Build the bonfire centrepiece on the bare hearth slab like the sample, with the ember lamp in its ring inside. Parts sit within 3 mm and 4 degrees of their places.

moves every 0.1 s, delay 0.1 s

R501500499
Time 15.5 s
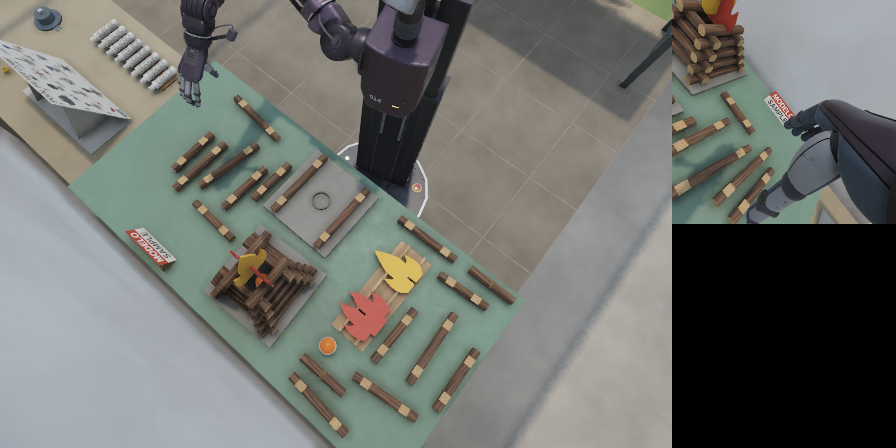C572 R416723416500600500457500410081t513490603i518589604m503590605r489590602l476588586e456682496

hold
Ri501500500r500491501l500498501
Rm501500500r500464495l502480506
Ri502500500m502500500r502446473l505455497
Rr502456456l506448473
Rl503467461
Rl502489470
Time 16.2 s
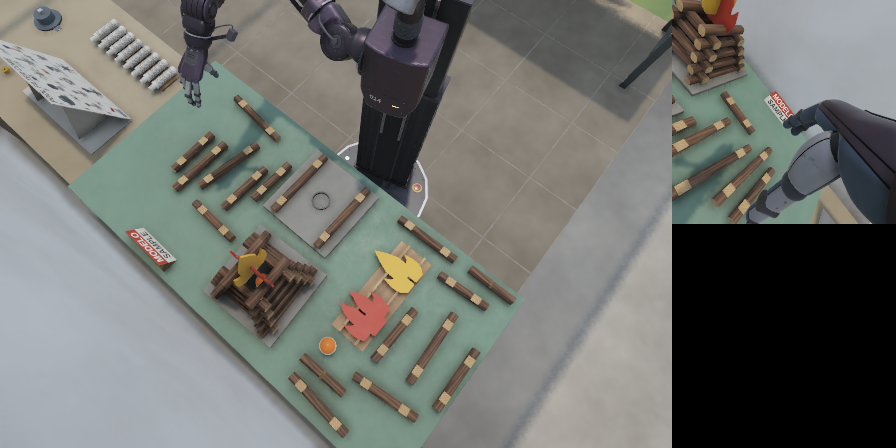C572 R416723416500600500457500410081t513490603i520589604m505590605r491536578l481543583e456682496

Rl500500486
Rt500501500i500499500m500499500r500501495l501501495
R503505496496501499500t500511501i500492501m500489500r500501496
R508514491490503497500
R514526484481505495500t500507501i500493501m500495500
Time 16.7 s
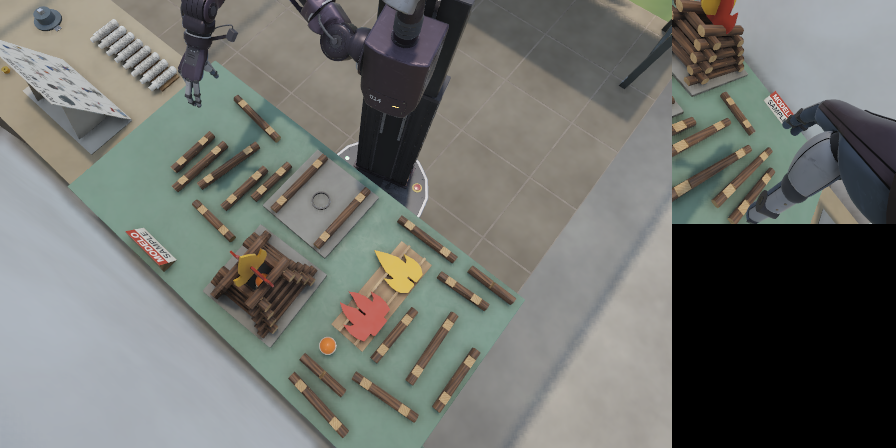C572 R417724415501600496456497410076t513495604i520584605m505584605r491534556l482533551e456684498

R520538477473505492500i500499500m500499500
R524545473470501490500i500498500m500499500
R524547472471495490500t500501500
R520544473476489492500e483560502
R515536473483483495500e480566494
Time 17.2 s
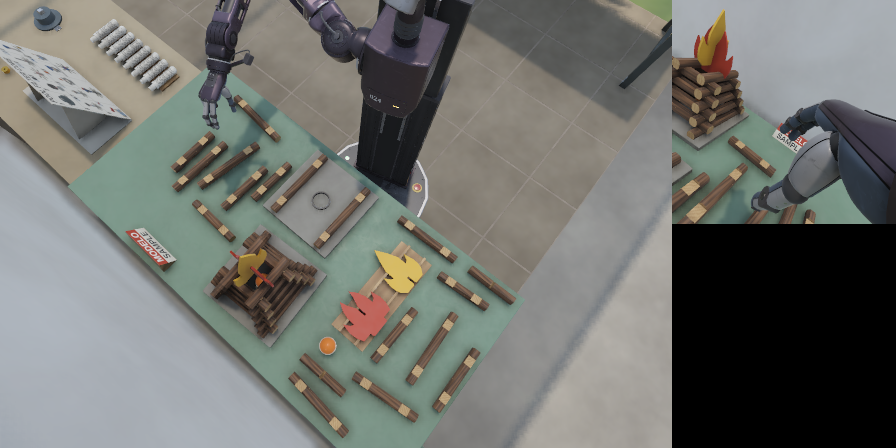C572 R426741404514589458452469418067t513499605i520579605m505579605r491534556l482533550e455696502

R511530473489479497500
R508523467493476498500
R503515458498474499500
R497503450504479500500
R492491443509487500500
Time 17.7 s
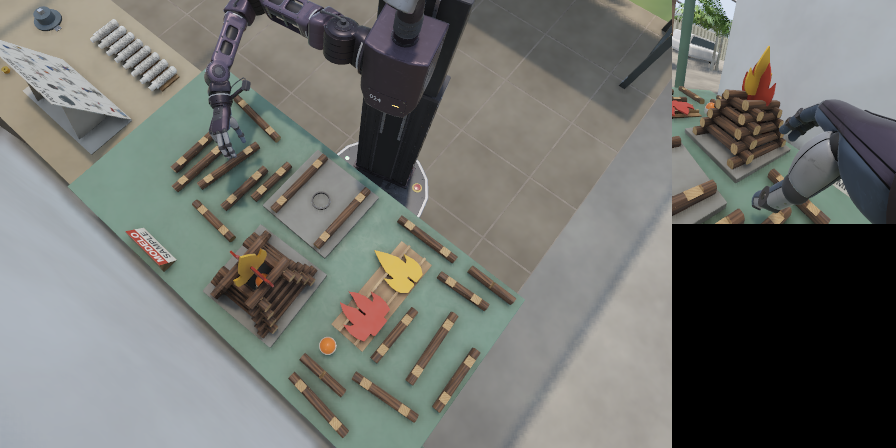C572 R431755389537579451480455413066t513500605i520579605m505579605r491534556l482533550e442720490

R493481441513499500500
R497472444516509502500
R503464451518517505500
R509460462518520509500
R515459471518522512500
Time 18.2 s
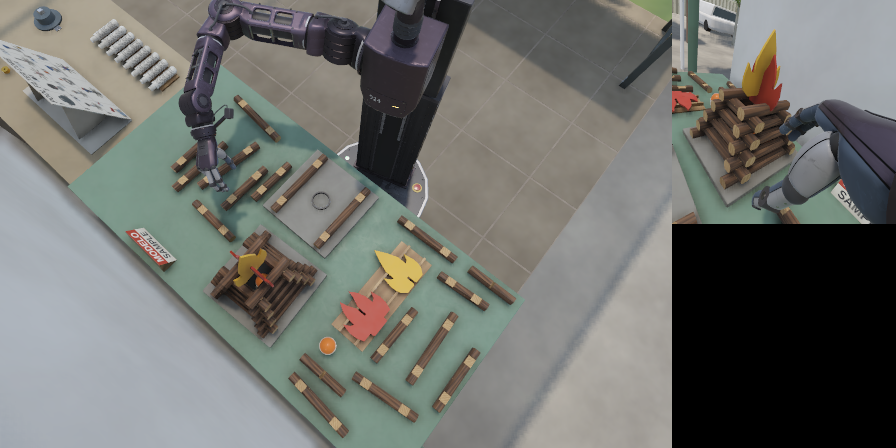C572 R429746362537588471481477405066t513500605i520579605m505579605r491534556l482533550e430710462

R523457480519522516500
R529457488520520518500
R528463494517515517500e513454465
R522474499512510514500
R513485501507506508500
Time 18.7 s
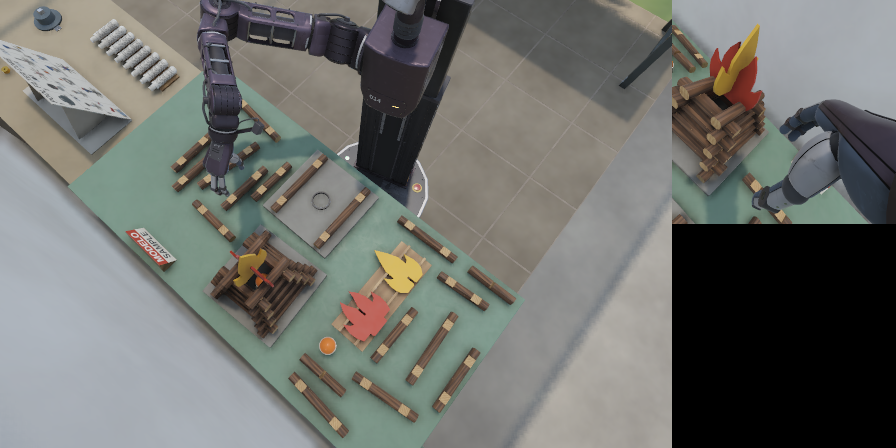C572 R440725353505600496452499412066t513500605i520579605m505579605r491534556l482533550e434687441

hold
hold
hold
hold
hold
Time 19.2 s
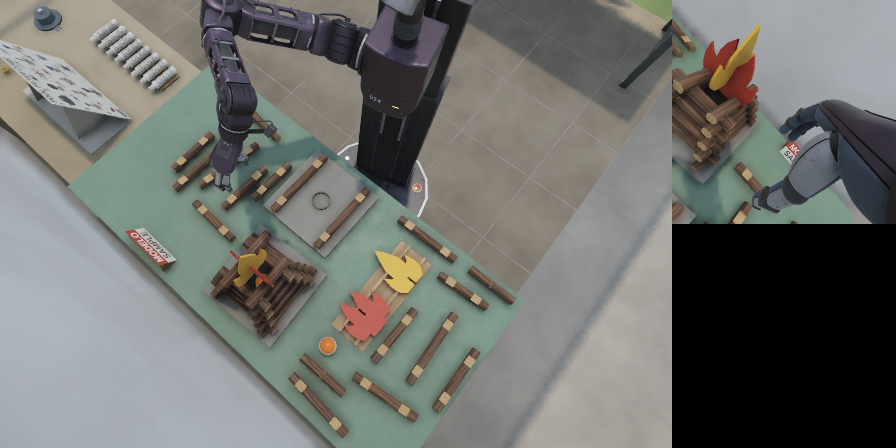C572 R441723354500600500449500414066t513500605i520579605m505579605r491534556l482533550e434685439

hold
R503500500
hold
hold
R502499500
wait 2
B501502500
B503510502
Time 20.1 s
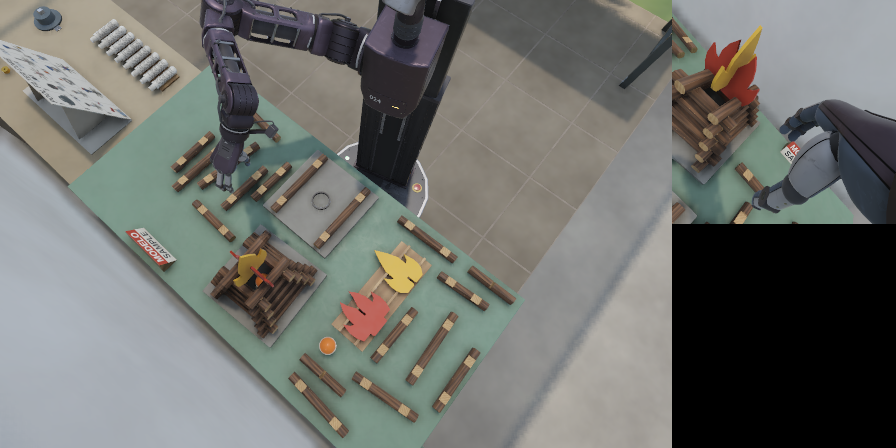C572 R442723353500600500449500414066t513500605i520579605m505579605r491534556l482533550e435684439

B507522505
B511535507
B515545509
B518553510
B519559511
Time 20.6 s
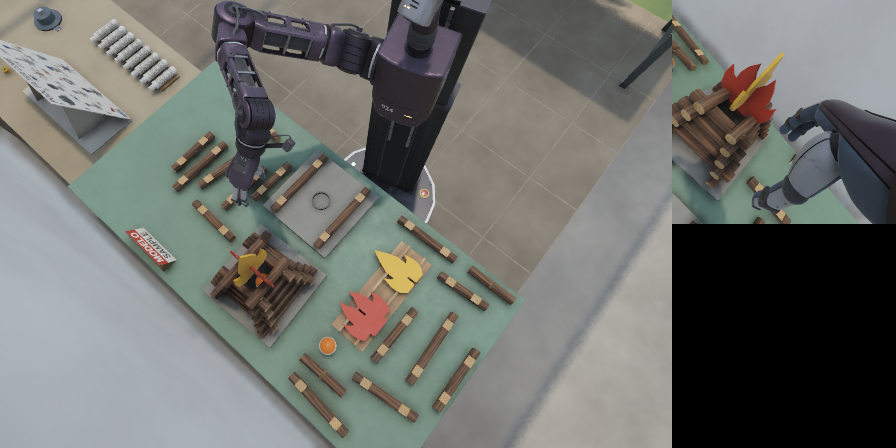C572 R454723342500600500451500413066t513500605i520579605m505579605r491534556l482533550e445684426

B519560512
B519561512
B519557511
B517551510
B514543509
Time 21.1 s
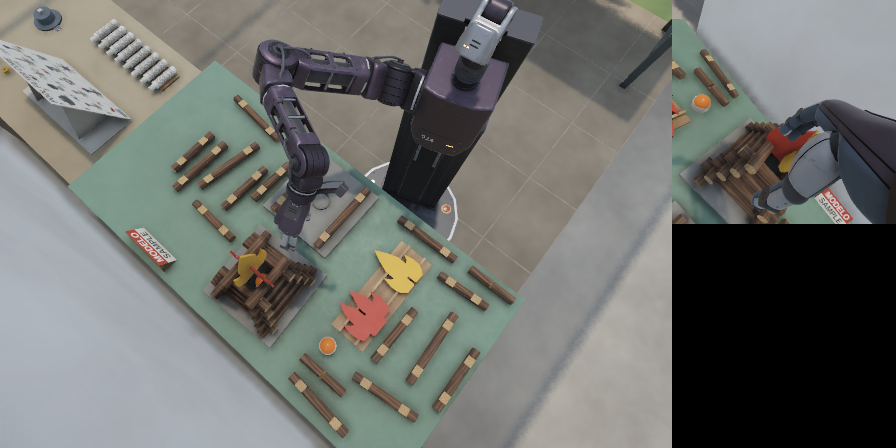C572 R486723312500600500455500411066t513500605i520579605m505579605r491534556l482533550e474685395

B510532506
B506520504
hold
hold
hold
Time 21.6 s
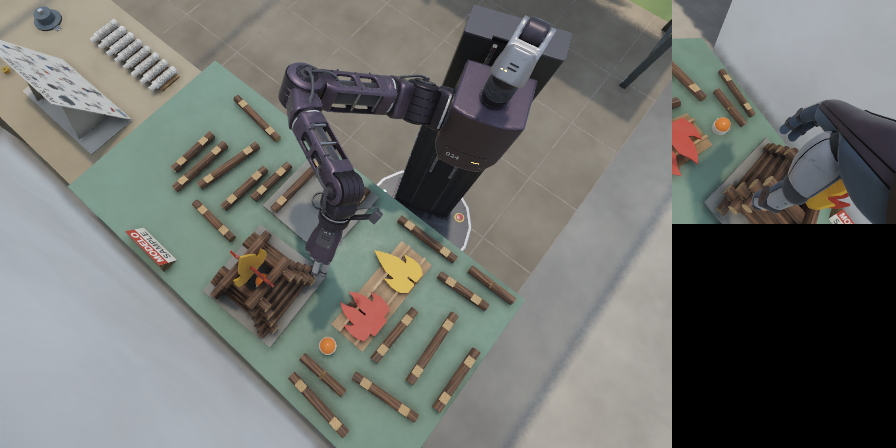C572 R498723302500600500456500410066t513500605i520579605m505579605r491534556l482533550e483685388

hold
hold
hold
hold
hold
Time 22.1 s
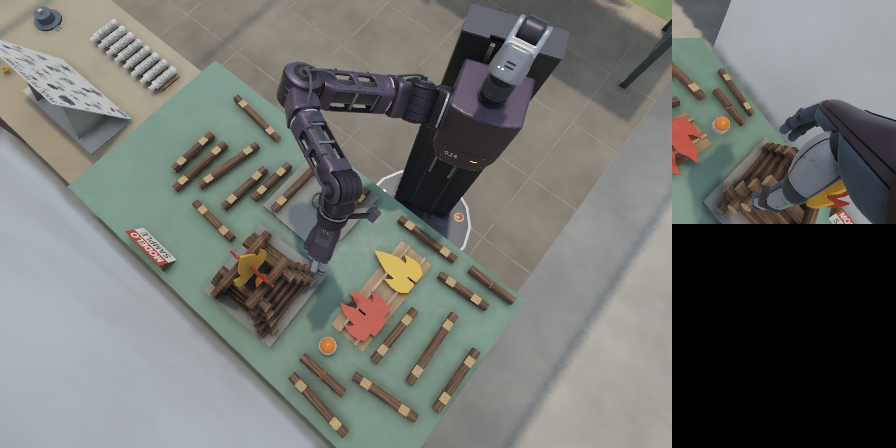C572 R497723303500600500456500410066t513500605i520579605m505579605r491534556l482533550e482684388

R501500500
R502505500e500506500
R502514500e500515501
R501522500e500523501
R501525500e499526501
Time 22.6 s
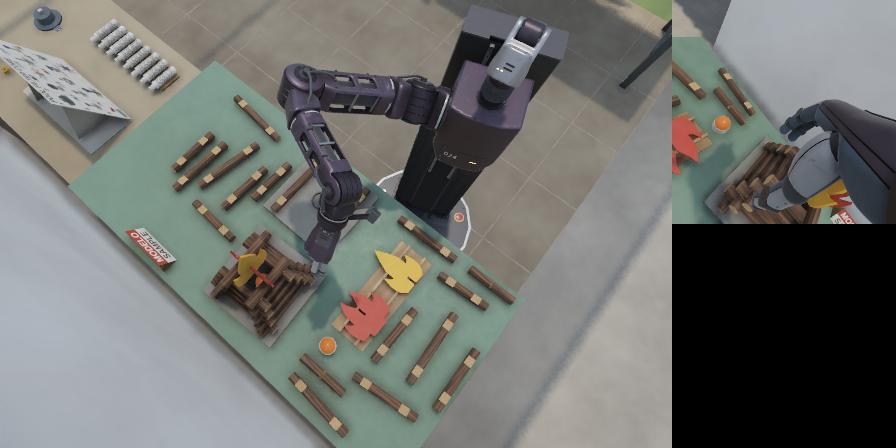C572 R497727303500600500456500410066t513500605i520579605m505579605r491534556l482533550e482689388

R501524500e499525501
R501519501e500521501
hold
R502502500
hold
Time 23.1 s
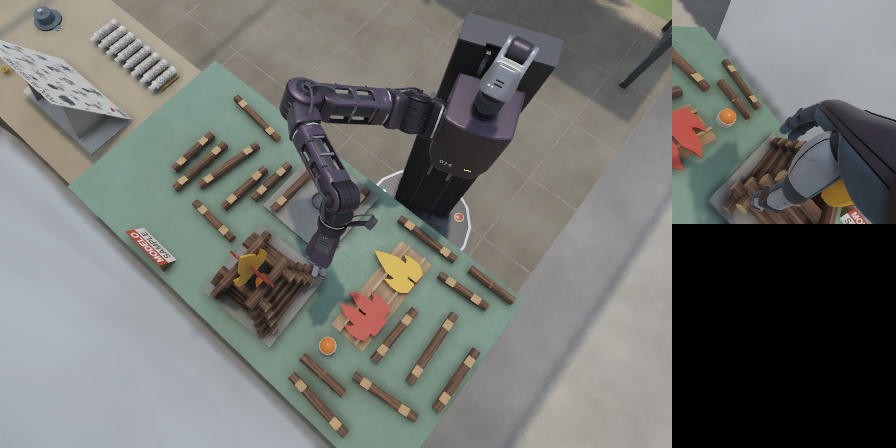C572 R497736303500600500456500410066t513500605i520579605m505579605r491534556l482533550e482697388

hold
hold
R501510491
R501522480
R500537465
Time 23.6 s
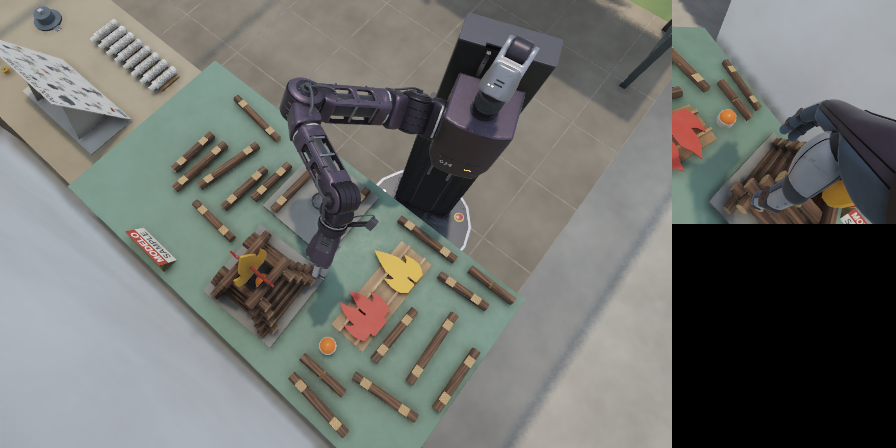C572 R497737302500600500456500410066t513500605i520579605m505579605r491534556l482533550e483697387

R500545456
R500551452
R501552451e514520454
R501552451e518523453
R501552450499499501500e522529452
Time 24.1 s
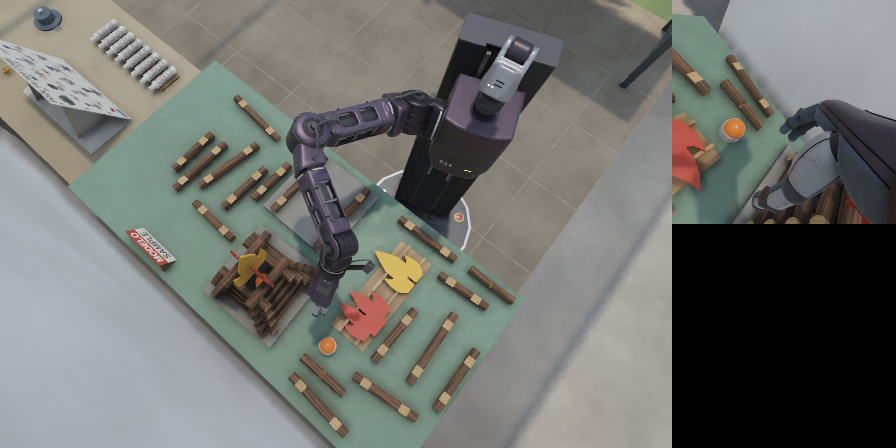C572 R497761279501600501456501410066t513500605i520579605m505579605r491534556l482533550e489707362

R501552452e525535454
R500549455e528539457
R500541465e526534466
R501530477
R501515489
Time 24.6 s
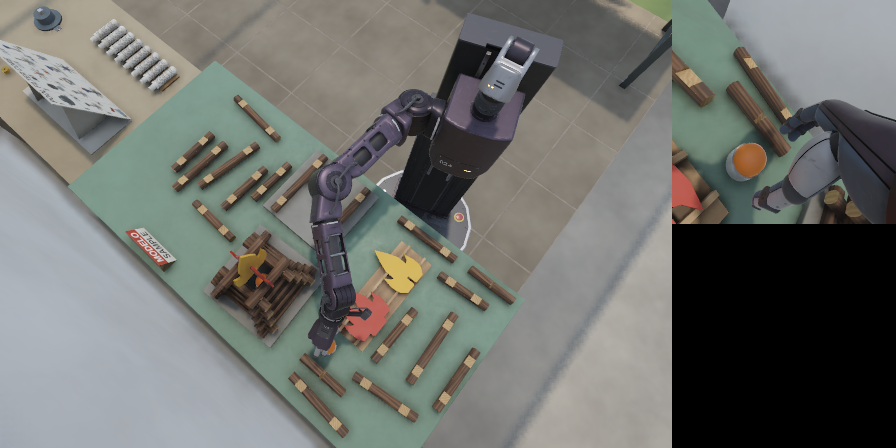C572 R496785258500600501457501410066t513500605i520579605m505579605r491534556l482533550e501723343

R501505496
hold
hold
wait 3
R500498501
hold
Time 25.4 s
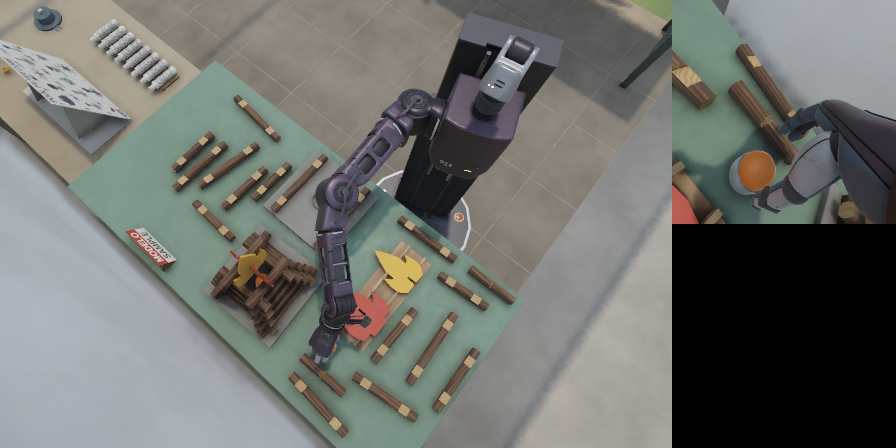C572 R496788256500600500457500410066t513500605i520579605m505579605r491534556l482533550e502724342

hold
hold
R501513501t500502500i500499500m500499500
R501527501t500510501i500495501m500495500r500500498l500500498
R501533501t500504500i500498500m500498500r500500499l500500499
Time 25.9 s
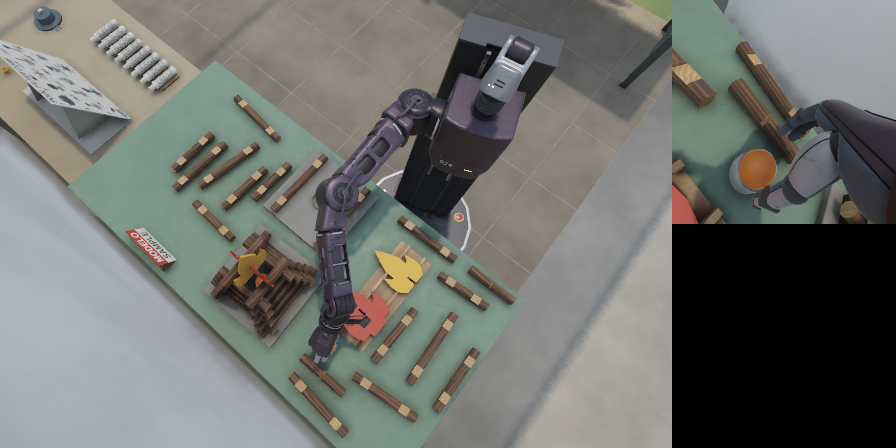C572 R496793256500600500457500410062t513503605i520578606m505578605r491534555l482533550e503727341

R502529500t500510500i500495500m500495500r500500498l500500498
R502519500t500500499i500498499m500495500r500500501l500500501
R501509500t500502500i500497500
Rt500502500i500496500m500495500
Ri500495500m500495500
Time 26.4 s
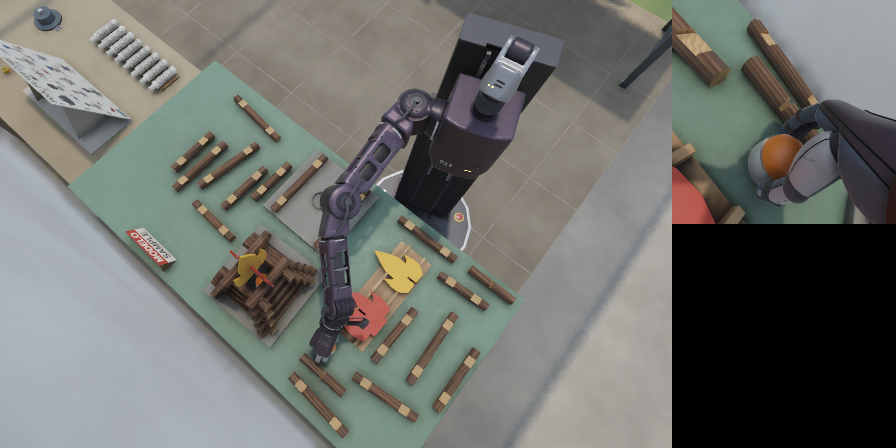C572 R496801256500600500457500410050t513509605i520572605m505571605r491534555l482533550e505733340

R501499501t500503500m500495500
Rt500498500i500495500m500499500
Ri500495500m500501500
Rt500499500i501500500m500499500
Rt501511499i500498500m500495499r500500499l500500499
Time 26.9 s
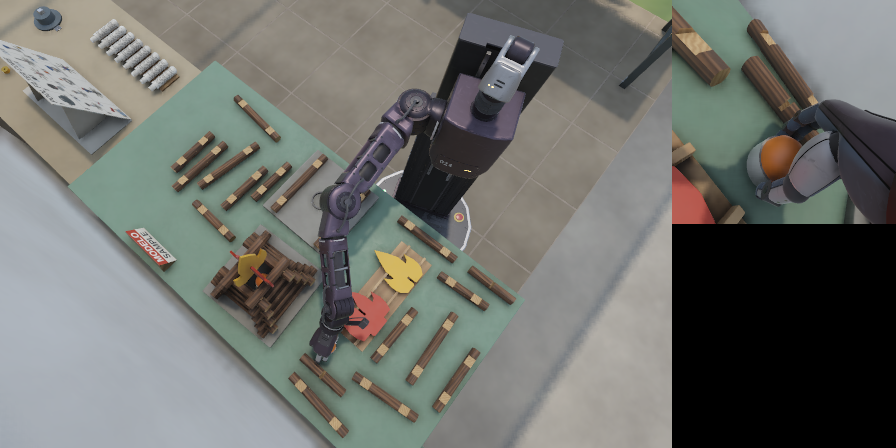C572 R496801256500600500457500410048t513507605i520567605m505569606r491534555l482533550e505733340

Rt501520497i499494499m500491498r500500497l500500498
Rt501524495i499489498m500489497l501500498
Rt501521496i499488498m500488497l501500498
Rt501522496i499486498m500486497r500500498l501501498
Rr500500498
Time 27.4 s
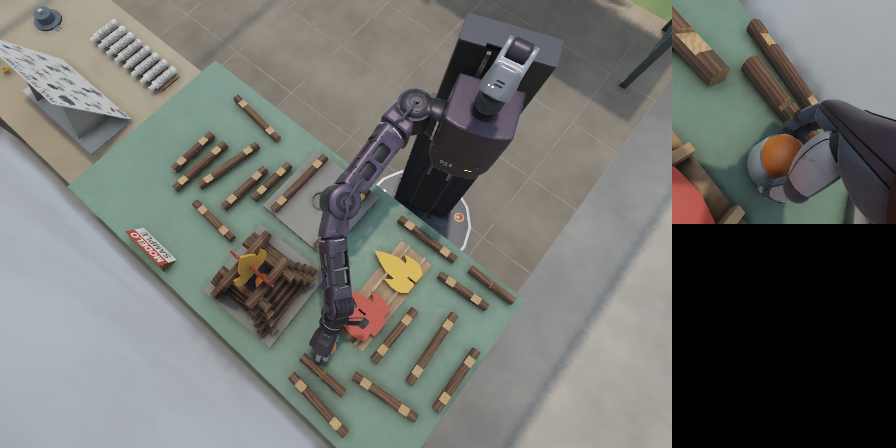C572 R496801256500600500457500410043t513511604i520567605m505567605r492534552l482534547e505733340

Rr500500498l500500498
R501492501
R501480501t502524495i498488498m500488497r500500498l500500498
R503470510500498500500e485475512
R508467526500494500500e474465525
R512470543500489500500i499488498r500501498l500501498
